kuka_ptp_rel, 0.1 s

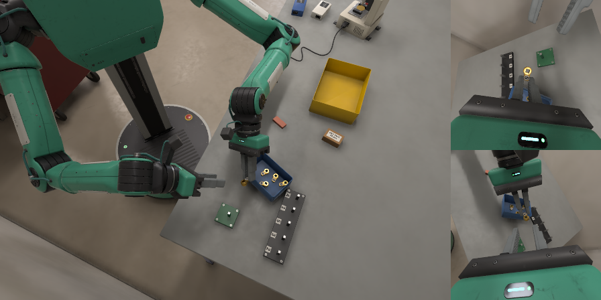R joints 50 14 -40 92 -112 72 -70, 663 56 187, 21 77 -60, 79 22 57, 30. L joints 49 40 -51 109 -136 68 -21, 675 151 129, 61 -32 -72, -79 -34 -52, 11. Torso joints 664. Camera 920 -32 856, -42 20 -88, 49 87 -3

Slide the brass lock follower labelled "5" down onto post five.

R: PTP_REL {A1 0.90, A2 -0.94, A3 -1.31, A4 -1.69, A5 -0.29, A6 0.10, A7 -2.10}
L: PTP_REL {A1 0.05, A2 0.22, A3 -0.32, A4 0.29, A5 0.01, A6 -1.24, A7 -1.98}
L: GRIP(0.0)
